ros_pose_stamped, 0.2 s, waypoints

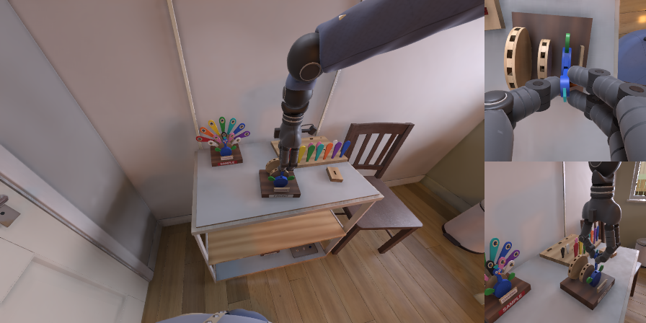R 614 -77 924, 1 -3 -100, -99 -16 -1, 4, tips 0 -14 176, 15 12 178, -15 13 177. Base. Camera 139 9 1335, 74 12 -66, 15 -99 0
pose: {position: {x: 0.6141, y: -0.0771, z: 0.9238}, orientation: {x: 0.762, y: -0.647, z: 0.013, w: 0.006}}
gripper: {position: 0.0041}
thumb: {thumb_x: 0.0000, thumb_y: -0.0142, thumb_z: 0.1758}
index: {index_x: 0.0152, index_y: 0.0116, index_z: 0.1776}
middle: {middle_x: -0.0152, middle_y: 0.0132, middle_z: 0.1775}
base: {forward: 0.0000, left: 0.0000, turn_left: 0.000}

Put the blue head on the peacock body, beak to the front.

pose: {position: {x: 0.6139, y: -0.0772, z: 0.9216}, orientation: {x: 0.749, y: -0.662, z: 0.015, w: 0.003}}
gripper: {position: 0.0000}
thumb: {thumb_x: 0.0000, thumb_y: -0.0014, thumb_z: 0.1703}
index: {index_x: 0.0152, index_y: 0.0013, index_z: 0.1733}
middle: {middle_x: -0.0152, middle_y: 0.0029, middle_z: 0.1736}
base: {forward: 0.0001, left: 0.0000, turn_left: 0.000}
